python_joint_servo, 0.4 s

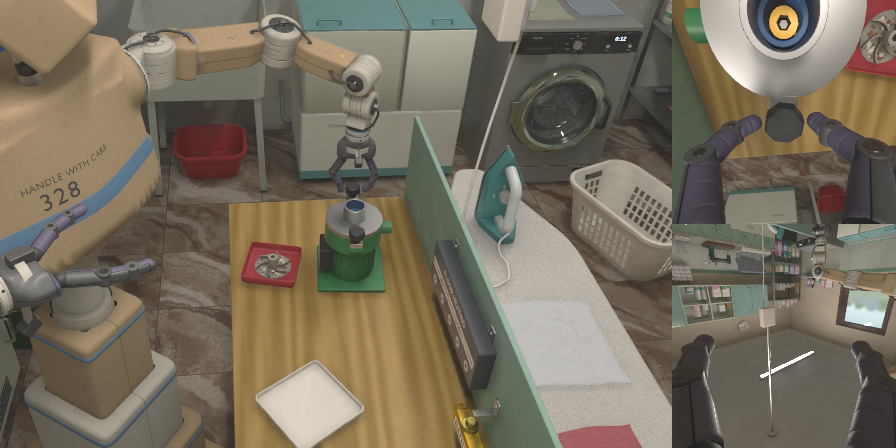R joints 40 65 -1 118 -49 39 0, 364 -210 619, 23 97 -7, -97 24 4, 126, tips 0 -74 146, 0 74 147. L joints 83 67 -97 64 -76 4 119, 350 583 202, 0 0 -100, -85 -53 0, 42, tips 0 30 146, 0 -29 147. Torso joints 703. Base. Camera 926 -703 1226, -34 70 -63, 88 47 5
right.servo_j([0.703, 1.142, -0.020, 2.061, -0.861, 0.688, 0.004])
right.gripper.move(0.126)
right.move_thumb(0.000, -0.074, 0.146)
right.move_index(0.000, 0.074, 0.147)
left.servo_j([1.446, 1.175, -1.700, 1.116, -1.329, 0.065, 2.082])
left.gripper.move(0.042)
left.move_thumb(0.000, 0.030, 0.146)
left.move_index(0.000, -0.029, 0.147)
torso.move(0.703)
base.move(0.000, 0.000, 0.000)

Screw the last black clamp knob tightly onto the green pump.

right.servo_j([0.700, 1.143, -0.019, 2.062, -0.860, 0.687, 0.003])
left.servo_j([1.396, 1.185, -1.619, 1.122, -1.348, 0.030, 2.654])
left.gripper.move(0.030)
left.move_thumb(0.000, 0.023, 0.146)
left.move_index(0.000, -0.024, 0.147)
